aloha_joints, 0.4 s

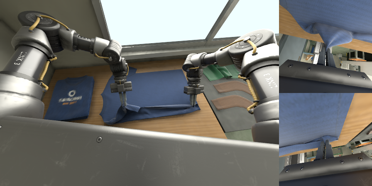R joints 92 17 -143 77 -75 44 -56, 406 -330 32, -70 -16 -70, 23 -97 0, 5. L joints 94 22 -114 110 -58 44 13, 314 115 132, -73 -17 -66, 23 -97 0, 4. Torso joints 740. Base. Head 6 60. Camera 116 7 619, 49 5 -87, 10 -99 0
[1.635, 0.387, -1.987, 1.913, -1.013, 0.768, 0.223, 0.04, 1.600, 0.290, -2.502, 1.349, -1.317, 0.773, -0.985, 0.04, 0.740, 0.000, 0.000, 0.000, 0.100, 1.051]

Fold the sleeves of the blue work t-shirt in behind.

[1.606, 0.320, -2.088, 1.701, -1.043, 0.804, 0.036, 0.05, 1.595, 0.285, -2.505, 1.338, -1.315, 0.776, -0.989, 0.06, 0.740, 0.000, 0.000, 0.000, 0.098, 1.051]
